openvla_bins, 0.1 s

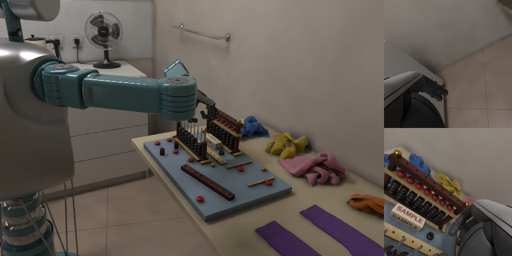R 37 -17 1103, -4 91 41, 97 -7 25, 19, tips 16 23 106, 17 71 108, 6 43 73. L -663 -38 1412, -12 95 29, -60 17 -79, 96, tips 15 12 123, 21 -106 124, 4 -106 125. Base. Camera 1385, 4 -91 -40

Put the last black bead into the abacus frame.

135 130 130 128 140 133 51 128 128 128 128 128 128 128 128 128 128 128 128 128 128 128 255 128 128 128 128 128 128 128 128 128 128 128 128
